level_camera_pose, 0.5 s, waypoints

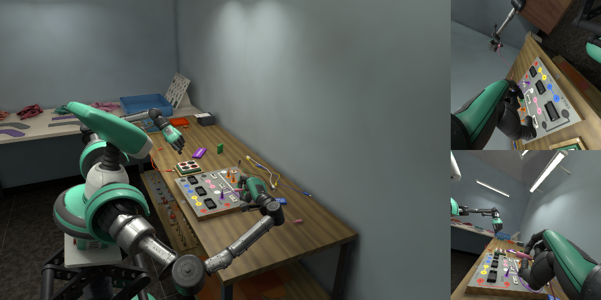R 58 641 1056, -47 58 67, -1 -76 65, 1, tips 19 35 106, 20 56 107, 7 45 63, -10 43 56, -22 42 51. L -231 666 1455, 36 91 21, -50 0 87, 25, tips 16 -19 106, 17 -75 108, 6 -44 75, -10 -40 66, -21 -39 60. Base. Camera 1667, 0 41 91, 100 0 0
R514660514453558567499424565001t500500500i500500500m500500500r500500500l500500500 L442666614536591521450500587025t500500500i500500500m500500500r500500500l500500500 B500500500

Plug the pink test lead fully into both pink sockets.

R520644518465537586505409541000t501514493i501487491l501498502 B499501500
